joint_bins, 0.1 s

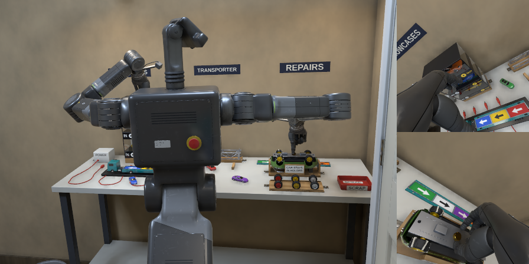R joints 72 84 -87 103 56 -47 50, 450 -481 114, -1 0 -100, 96 -27 -1, 13, tips 15 27 124, 15 67 125, 6 44 74, -10 40 66, -21 40 59. L joints 83 43 -49 112 63 -107 53, 475 194 365, 0 0 -100, -100 0 0, 96, tips 15 12 123, 21 -106 124, 4 -106 125, -13 -107 122, -28 -104 102. Torso joints 328. Base. Camera -1241 -144 669, 96 6 -26, 5 -100 -5

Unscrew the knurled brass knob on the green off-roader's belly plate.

131 119 126 129 119 97 170 35 128 128 128 128 128 128 128 128 128 128 128 128 128 128 128 128 128 128 128 128 128 128 255 128 128 128 128 128 128 128 128 128 128 128 128 128 128 128 128 128 128 128
